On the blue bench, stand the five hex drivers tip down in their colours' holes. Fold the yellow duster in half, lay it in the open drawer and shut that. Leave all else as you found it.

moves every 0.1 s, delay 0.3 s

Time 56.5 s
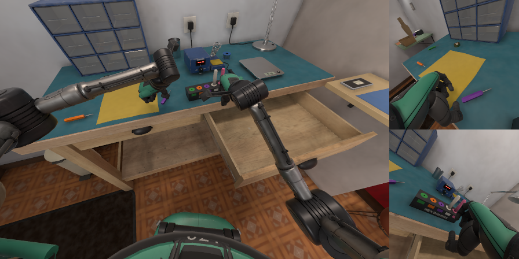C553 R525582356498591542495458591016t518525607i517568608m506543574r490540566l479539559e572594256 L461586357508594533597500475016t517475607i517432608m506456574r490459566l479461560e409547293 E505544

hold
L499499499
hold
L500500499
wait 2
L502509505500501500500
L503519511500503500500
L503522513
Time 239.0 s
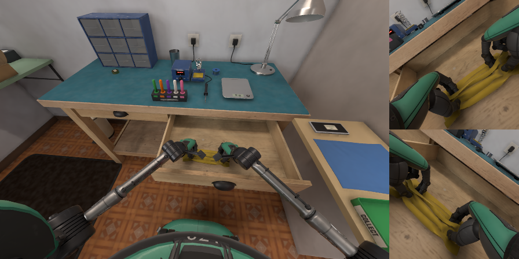C550 R532647329486599501492497600013t515532625i523560626m506560625r490540566l479539559e591596235 L497650334514599498474502404001t516458621i523442624m506442623r490460564l479461557e422600252 E505544

R501502503t499497501i500505500m500505501 L501501503t499506502i500497500m500496502r500500502l500500502
Rt499497500m500506501 L501501503t499515503i500490501m500490503l500500502
R500503502 L501501503t499515502m500489502r500500502l500500502
R500503502t499498500m500504501 L500501502t499514502m500488503r500500502l500500502
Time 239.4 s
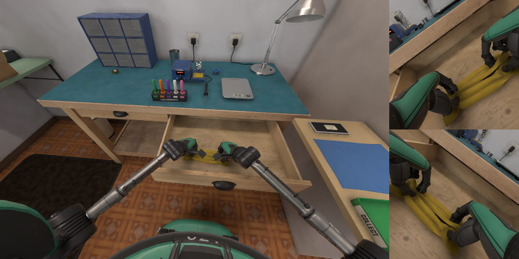C550 R532647330486599501492497600018t516530625i523563626m506562625r490540566l479539559e591597235 L497650335514599498474502404003t516460622i523442624m506442623r490460563l479461556e423600253 E505544

Lt499510501m500491502
Lm501493502
hold
Rt499500500
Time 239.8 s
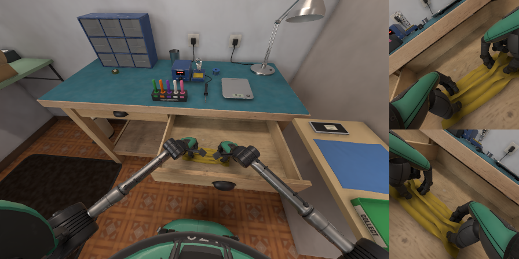C550 R531647331486599501492497600023t515527625i523565626m506565625r490540566l479539559e590597236 L498650335514599498474502404026t515474624i523433625m506433624r490460565l479461559e423600254 E505544

R501503500t499501500
Rt499499500i500502500m500504501 Lt500506500i500497500m500494501
R501503501 L501502501
R501503502t499498499i500503499m500505500 L501502502t500506500i500496500m500494501
R501503503t499496499i500503499m500506500 L501502503t500506500i500497500m500494501
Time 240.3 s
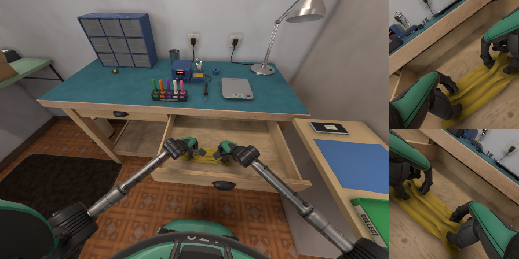C550 R531647331486599501492497600024t515527625i523566626m506566625r490540566l479539559e590597236 L497649335514599498474502404032t515477624i523432626m507429625r490460566l479461559e423600254 E505544

R500502503i500502500m500506500 L501502503t500506500i500496500m499493501
R500502503t499495500i500503501m500507501 L501502503t500506500i500496500m499492501
R500502503t499493501i500505501m500508501 Lt500506500i500496500m499492501
R500502503i500504500m500507501 L500502502t500506500i500497500m500492501
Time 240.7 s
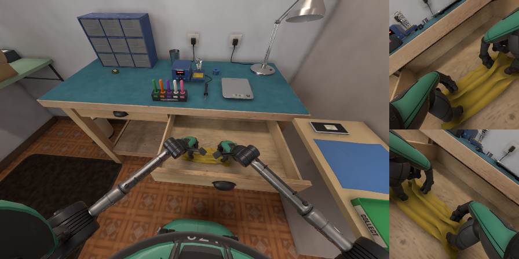C550 R531647332486599501492498600032t515523624i524569625m506571625r490540566l479539559e590597237 L498649337514599498474502404043t515484624i523426626m506425625r490460566l479461559e424600254 E505544

R500502503t499493501i500504500m500507501 L501502503t500506500i500496500m500491501
Rt500493500i500503500m500506500 L501502504t500505500m500491501
R501503502t500493500i500503500m500505500 L501502503t500505499i500496500m500490500
R501503503t500492500i500503500m500505500 L501502503t500504500i500496500m500491500
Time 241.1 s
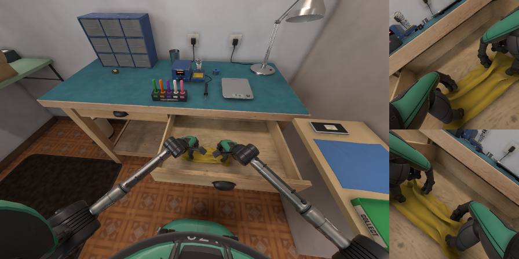C550 R531647333486599501492497600042t515519624i524574626m506578625r490540566l479539559e589597238 L498649337514599498474502404052t515489624i523422626m506420625r490460566l479461559e424600255 E505544

R500502503t500492500i500504500m500505501 L501502503t500505500i500495500m500491500
R500502502t499492500 L501502503t500504500
R500502502 L501502502
Lt500495500i500502500m500501500
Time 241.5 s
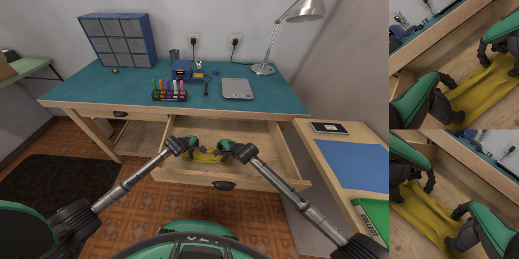C550 R531647334486599501492497600052t515513624i524578626m506582625r490540566l479539559e589597238 L498650339514599498474502404064t515493624i523417626m506411625r490460566l479461559e425600256 E505544

Rt500499500i500499500m500502500 Lt501488501i500505500m500506500r500499498l500500499
Rt500508500i500497500m500498500r500500499 Lt501483500i500508500m500509500r500500497l501500497
Rt501513499i500495499m500495499r500500497l500500498 Lt501484499m500509499
Rt501514499i500495499m500494499 Lt500490499i500505499r500500497
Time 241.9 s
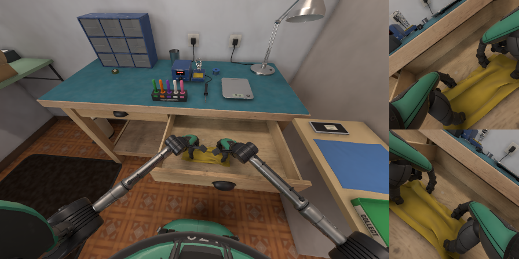C550 R531647335486599502492497600057t515509624i524579626m506582625r490540566l479539559e589597239 L499650339514599498474501404059t515490624i523419626m506412625r490460565l478461559e425600256 E505544

Rt500509499i500496499r500500497l501500497 Li500504500m500505500r500500497l500500498
R501502500t500503500i500497500m500497500r500500497 Li500503500l500500498
Rm500498501l501500498 Lt499500501r500499498l500499498
Rt500499501r500500497l500501498 Li500502500
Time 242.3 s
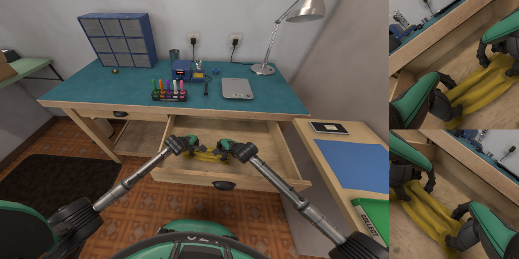C550 R531647334486599501492497600039t516522623i524574625m506577624r490540563l479539557e589597239 L499650339514599498474501404041t516479623i523425625m506419624r490460562l479460556e425600256 E505544

Lm500501500
Rt499497500i500502500m500501500r500501500l500500501 Lt499504500i500497500m500499500r500500501l500500502
R500501499t499496500i500503500r500500502 Lm500501500r500501503l500500503
Rt499489500i500510500m500507500 L500501499t499511500i500490500m500496500r500502503l500500503
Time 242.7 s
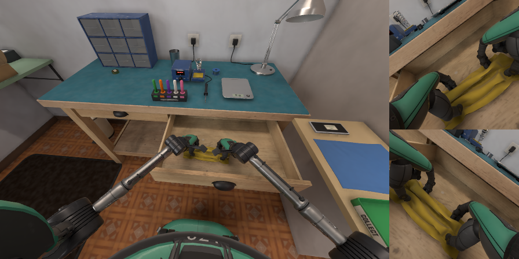C550 R531647335486599502492497600037t516522624i524572625m506576625r490540560l479540554e589597239 L499650339514599498474502404038t516478624i523428625m506421625r490459560l479459554e425600256 E505544

R501501498t499495501i500504501m500502501r500500502l500500502 L499501498t499506501i500497500m500500501r500501503
R501501497t500490501i500507501m500507501r500500502 Lt500511500i500493500m500495501l500500502
R501501497t500494500i500502500m500503501r500500502l500500502 L499501497t500507500i500498500m500499500r500500502
R500502497t500488500i500507500m500509500r500500502l500500502 L499502497t500513500i500493500m500492500
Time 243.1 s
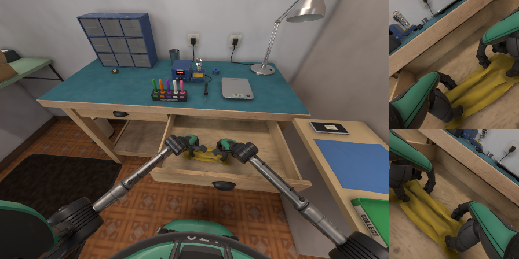C550 R531647334486599501492497600050t515515624i524579626m506580625r490540563l479539557e589597238 L498650339514599498474501404049t515485624i523420625m506420625r490461563l478460557e425600256 E505544

R500502498t499494499i500502499m500505500r500500502 L499502497t500506500i500499500m500496500r500499502l501501501
R500502498t499490499i500506500m499510500r500500502 Lt500511499i500494500m500491500
R501502497i500503500l500500501 L500502497t499507499i500496500l500501501
R501501497t500488499i500507500m499512500 L500501497t499512499i500491500m500488500
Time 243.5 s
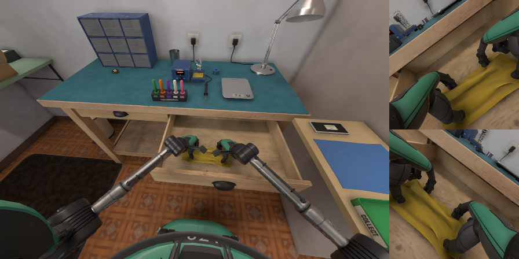C550 R531647333486599501492497600063t515507624i524584625m507586625r490540565l478539559e589597238 L498650338514599498474502404064t515494624i523415626m506414625r491460566l479460559e424600255 E505544

R501501497i500505500m500510500 L499501497t499510499m500490500
Rt500492500 L499501498m500494500
R500501498m501499500 L499501498
Rt499506501i500498500m500498500 Lt500494501i500501500m500501500
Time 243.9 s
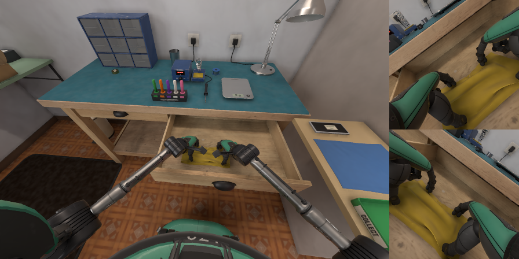C550 R532647332486599501492497600082t515497623i524591625m506597625r490540566l478539560e590597237 L498650337514599498474501404085t515505624i523407626m506403625r491460566l478461560e424600255 E505544

Rt500515501i500495500m500494500r500500498l501500498 L500500499t500486502i500504500m500505500r500500498l501500498
Rt500522501i499491500m500492500r500500497 Lt500481502i500506500m500508500r500500497
Rt500523500i499491500m500491500l501500497 Lt500484501i500506500m500508500l501500497
Rt500515500m500493500r500500497 Lt500490500r500500497
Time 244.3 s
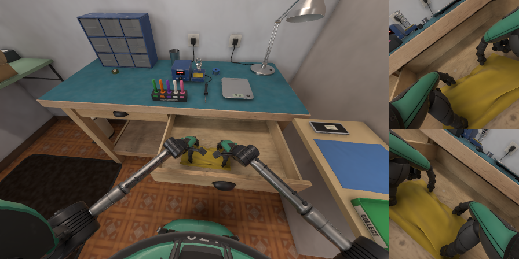C550 R532647332486599501492498600075t516502624i524589625m506594625r490540565l479539559e590597237 L498650336514599498474501404079t515501624i523409626m506404625r491460565l479461559e424600254 E505544

Rt499508499i500495500m500494500r500500497l501500498 Lt500507499i500495500m500498500r500500502l500500502
Ri501495500m500495500r500500497l500500498 Lt499512499i500493500m500496500l500500502
Rt499501500m500496500r500500497l500500498 Lt499513499
Rt499501500i500496500m500497500r500501498l500501498 Lt499509499l500500501
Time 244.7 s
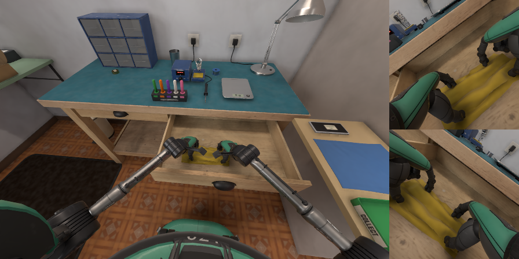C550 R532647332486599501492498600051t516517625i523581625m506586625r490540562l479539556e590597237 L498650336514599497474501404066t516492625i523412626m506409625r491460563l479461557e424600254 E505544

Rm500497500l500501499
Rr499501501l500500501
Ri500499500r499500502 Lt500501500
Rm500499500r500500502 Lt500499500
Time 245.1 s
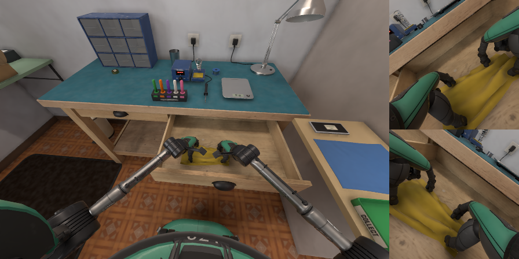C550 R532647332486599501492498600045t516518624i523575625m506581625r490541560l479540554e590597237 L498650336514599498474501404084t515505624i523406626m506406625r491460566l479461559e424600254 E505544

R500501500t499497500i501502500m500501500r500500502l500500502
Rt499490500i501511500m500507500r500500502l501499502 Lt500498501
Rt499483500i500517500m500512500r500500502l500499504 Lt500497501
Rt499483500i500516500m500511500r500500502
Rt499486499m500507500r500500502l500500502 Lt500496501
Rt500490499r500500502
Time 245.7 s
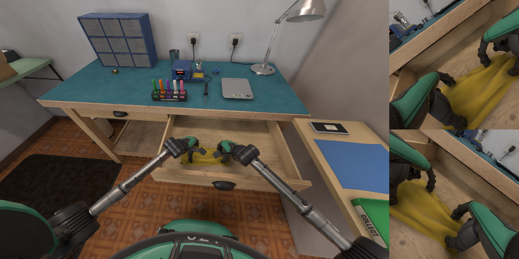C550 R532647332486599501492498600060t515511625i524585626m506587625r490541563l479539557e590597236 L498650336514599498474501404083t515504624i523406626m506406625r491460566l479461559e424600254 E505544

Lt500496500
R500500500t500494500i500501500m500502500 Lt500495500
Rt499496500
R500500499t499497500i500502500m500504500
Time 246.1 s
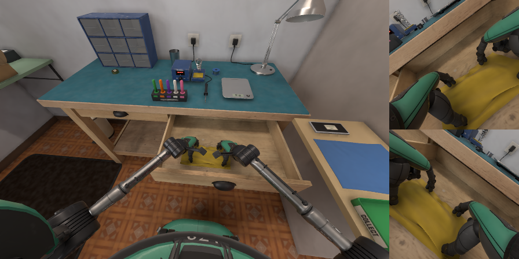C550 R532647332486599501492498600082t516497624i524594626m506593625r490541565l478539559e590597236 L498650336514599497474501404081t515503625i523406626m506406625r491460566l479461559e424600254 E505544

R500500498i500502500m500502500 Lt500497500
Rt499498499i500503500m500503500
R501500498
Rt499499500
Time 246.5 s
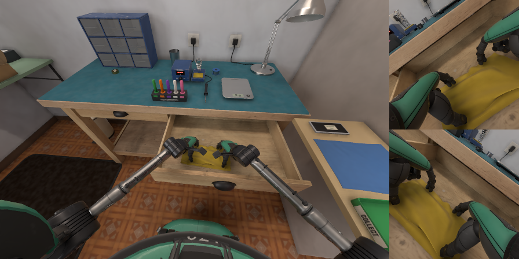C550 R532647331486599501492498600088t515493624i524596626m506597625r490541565l478539559e590597236 L498650336514599497474501404079t515500624i523406626m506406625r491460566l479461559e424600254 E505544

R500500498e503499500
Rt499501500e503499500 Lt499499500
hold
Rt499501500
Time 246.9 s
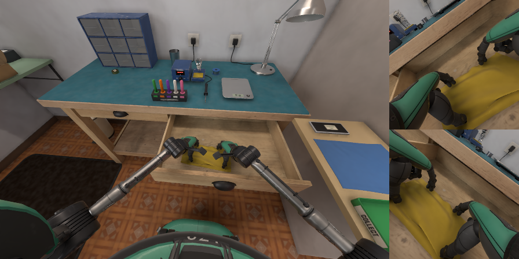C550 R532647330486599501492498600091t515493624i524598626m506598625r490541565l478539559e591596236 L498650336514599497474501404078t515500624i523406626m506406625r491460566l479461559e424600254 E505544

Rt499501500 Lt499500501
hold
Rt499502500
hold
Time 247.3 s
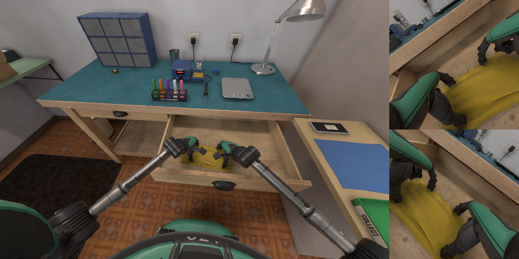C550 R532647330486599501492498600090t515494624i524598626m506598625r490541565l478539559e591596236 L498649336514599497474501404079t515500625i523406626m506406625r491460566l479461559e424600254 E505544

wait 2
R500496500t499501501 L500498500t499500499
R501491500 L499493500t499501499
R503484501 L497484502
R506477502t501500500 L494477503t500501500
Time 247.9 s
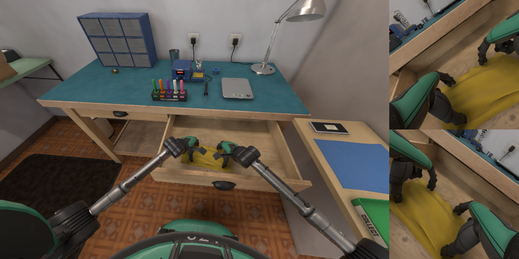C550 R532646330486599501492498600088t514495624i524598626m506598625r490541565l478539559e591596235 L498649336514599497474501404078t515500625i523406626m506406625r491460566l479461559e424600254 E505544

R510472504 L491472506e490493509
R512473506 L490472507
R508483505 L492482505
L497494502
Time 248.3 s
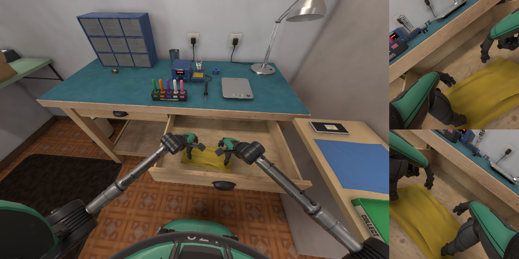C550 R534638331486599501492497600088t515496625i524598626m506598625r490541565l478539559e594594237 L496641338514599498474502404080t514501624i523406626m506406625r491460566l479461559e421598256 E505544

hold
hold
R503488497509502499500t500502500i500498500m500497500 L496486506t500503500i500497500m500497500
R507477494518505497500t500507500i500492500m500491500 L490473512t501508499i500494500m500491500
R509473493524506496500t500511500i500489500m500488500 L486467517t501511498i500491499m500488500
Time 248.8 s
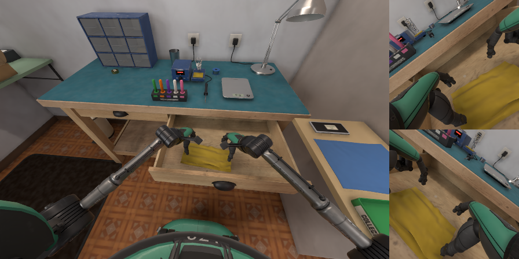C550 R536634332486599501492498600088t515495625i524598626m506598625r490541565l478539559e596593238 L494636339514599498474501404080t515501624i523406626m506406625r491460566l479461559e419597257 E505544

R509476493527506496500t500510500i500490500m500488500 L484467521
R509478490528506496500t500510500i500489500m500488500 L483466523i500495499m500496500
R509480485527506496500t500509500i500489500m500488500e490503451 L483466523i500497499
R508485474523505496500t500509500i500489500m500488500 L483466524
